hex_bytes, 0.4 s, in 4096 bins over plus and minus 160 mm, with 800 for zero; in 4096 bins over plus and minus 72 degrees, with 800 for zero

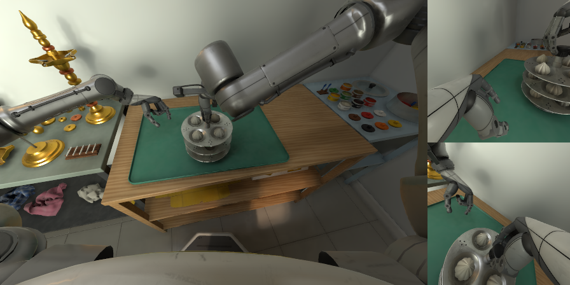R -25 331 393, 0 100 0, -15 0 99, 22, tips 15 31 134, 27 69 135, 7 70 135, -11 45 61. L -225 429 478, 40 87 -30, -60 0 -80, 28, tips 14 -20 134, 16 -81 135, 7 -47 80, -11 -43 71. Camera 537, 0 77 63, 100 0 0

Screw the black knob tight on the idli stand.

80B8087FC7F9804C15EDE7F37E580C80580E80B8008008008008077F48017FF800800800800BAF800800800800800800800800800800800800
